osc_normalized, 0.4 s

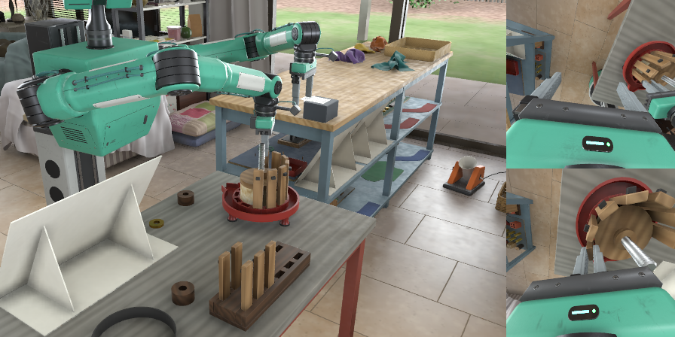R 525 161 183, 0 1 -100, 31 -95 -1, 11. L 559 377 304, 0 -1 -100, 0 -100 1, 110. Base. Camera 1111 -1149 768, -39 82 -41, 90 44 2

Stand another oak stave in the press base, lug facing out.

[0.003, 0.003, -0.004, 0.005, 0.000, -0.001, 0.42, 0.000, 0.000, 0.000, 0.000, 0.000, 0.000, -1.00, 0.000, 0.000, 0.000]
